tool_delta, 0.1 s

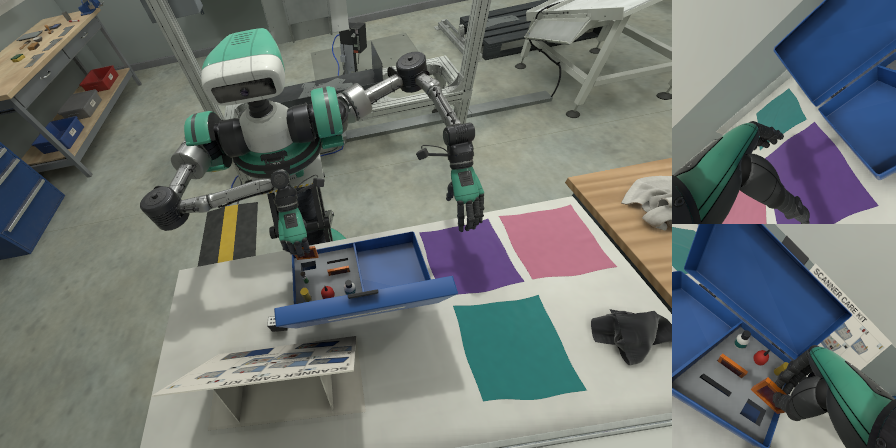R -204 758 513, -1 100 -1, 18 -1 -98, 4, tips 15 36 124, 21 55 126, 4 54 125, -13 51 122, -28 51 109. L 248 733 578, 0 100 0, -13 0 99, 96, tips 15 12 123, 21 -106 124, 4 -106 125, -13 -107 122, -28 -104 102. Base. Camera 1781, -11 78 61, 99 14 0

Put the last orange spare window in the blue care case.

R542496501500500490496t499510497i499493498m500499499r501497498l500500500 L500500500500500500500 B500500500
